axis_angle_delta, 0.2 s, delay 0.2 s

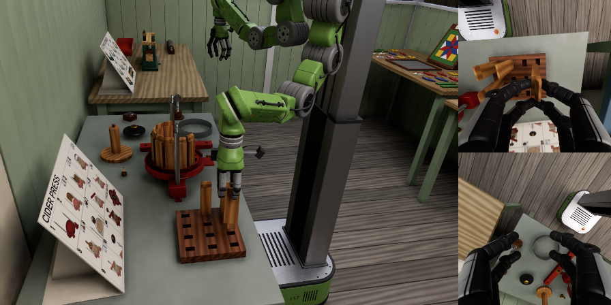R 258 -530 333, 0 0 -100, -53 85 0, 50, tips 18 -33 147, 18 33 147, -18 33 146, -18 -32 146. L 405 453 205, 0 1 -100, 10 99 1, 8, tips 19 13 146, 18 -11 146, -18 -4 146, -18 6 146. Base. Camera 591 1223 765, -20 -85 -48, -98 20 6

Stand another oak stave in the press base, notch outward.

right position: 0.0 0.0 0.0; gripper: 5.0; thumb: 0.0 0.0 0.0; index: 0.0 0.0 0.0; middle: 0.0 0.0 0.0; ring: 0.0 0.0 0.0
left position: 3.5 -9.4 7.6; rotation: -0.02 0.03 -1.00 27.2; gripper: 0.0; thumb: 0.0 -1.6 -0.8; index: 0.0 2.3 -1.3; middle: 0.0 2.3 -1.4; ring: 0.0 -2.2 -1.3
base: 0.0 0.0 0.0
